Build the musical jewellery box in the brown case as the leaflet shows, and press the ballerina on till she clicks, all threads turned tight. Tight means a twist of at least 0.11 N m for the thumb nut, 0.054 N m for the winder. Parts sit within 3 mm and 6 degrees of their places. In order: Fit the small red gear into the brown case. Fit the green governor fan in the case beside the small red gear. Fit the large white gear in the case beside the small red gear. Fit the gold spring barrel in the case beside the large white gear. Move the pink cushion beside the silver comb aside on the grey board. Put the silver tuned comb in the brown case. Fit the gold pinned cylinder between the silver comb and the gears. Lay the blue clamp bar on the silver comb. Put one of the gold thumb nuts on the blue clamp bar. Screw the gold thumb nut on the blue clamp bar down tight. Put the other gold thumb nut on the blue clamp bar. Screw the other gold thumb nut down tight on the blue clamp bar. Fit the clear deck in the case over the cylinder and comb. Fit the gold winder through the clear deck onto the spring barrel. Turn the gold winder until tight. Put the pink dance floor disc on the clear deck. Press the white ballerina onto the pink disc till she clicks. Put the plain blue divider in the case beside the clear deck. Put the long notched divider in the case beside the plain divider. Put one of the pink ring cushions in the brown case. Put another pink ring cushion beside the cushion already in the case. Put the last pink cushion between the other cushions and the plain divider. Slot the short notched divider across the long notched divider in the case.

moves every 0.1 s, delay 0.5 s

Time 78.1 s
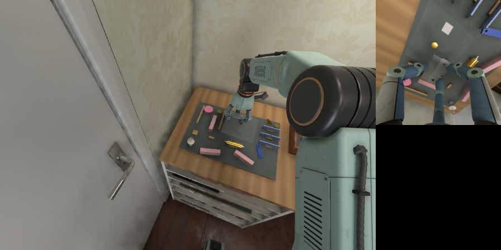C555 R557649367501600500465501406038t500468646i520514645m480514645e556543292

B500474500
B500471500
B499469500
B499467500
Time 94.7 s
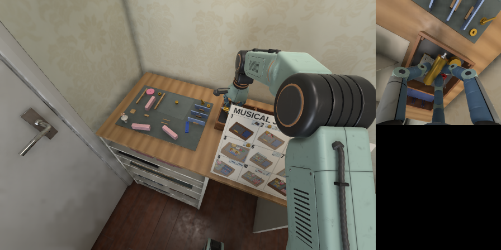C555 R554647378498600505537496593022t500475647i513508646m487508646e554549296

R500500500
R500501500
R500506500498500501500
R500513501496499502500
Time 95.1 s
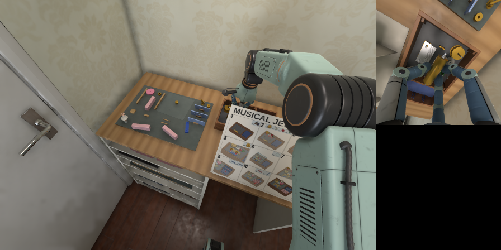C555 R561647378498600505537496593022t500475647i513508646m487508646e558550296

R500522502494499502500
R500527502494500503500
R499523501495500502500
R500513500
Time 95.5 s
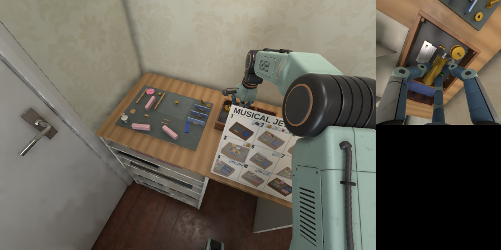C555 R561647378498600505537496593022t500475647i513508646m487508646e558551297

R500506500
hold
hold
R500500500500500501500
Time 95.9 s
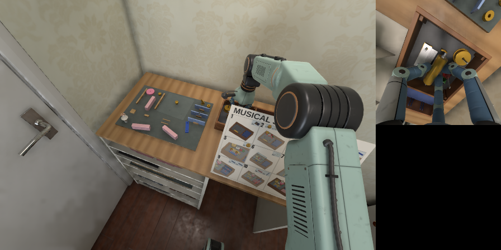C555 R561656379495600497536505593022t500475647i513508646m487508646e559560301

hold
Rt500507497i500496499m500495498
hold
R500500500500499500500
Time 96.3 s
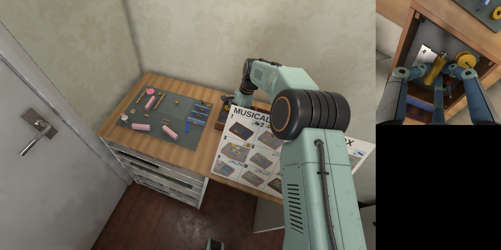C555 R561659379495600495536506593022t500475647i513508646m487508646e559563302

R501502500
R501503500500499501500
R501502500
R499501500
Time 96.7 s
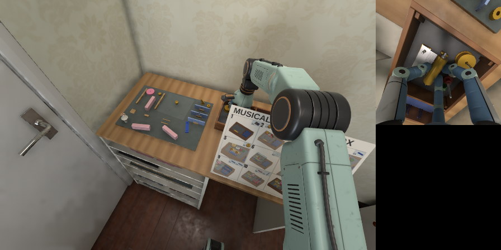C555 R561659379494600495536507593022t500475647i513508646m487508646e559563302

hold
hold
hold
hold
